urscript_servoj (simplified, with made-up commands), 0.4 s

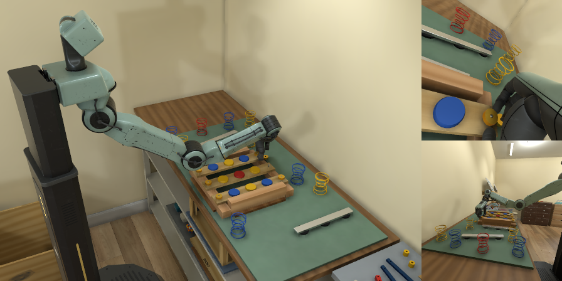R joints 20 49 63 36 -100 -66, 752 -113 61, 0 0 -100, 55 84 0, 17, tips 22 31 129, 23 82 131, 8 52 90, -13 48 80. Torso joints 544. Camera -312 -1288 1112, 48 71 -52, 83 -56 -1
servoj([0.3483, 0.8489, 1.1050, 0.6359, -1.7441, -1.1591])
rq_move(218)
set_thumb([0.022, 0.031, 0.129])
set_index([0.023, 0.082, 0.131])
set_middle([0.008, 0.052, 0.090])
set_ring([-0.013, 0.048, 0.080])
set_torso([0.544])

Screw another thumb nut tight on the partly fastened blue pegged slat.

servoj([0.3404, 0.8462, 1.1095, 0.6418, -1.7563, -1.1787])
rq_move(220)
set_thumb([0.023, 0.031, 0.129])
set_index([0.023, 0.082, 0.130])
set_middle([0.008, 0.052, 0.089])
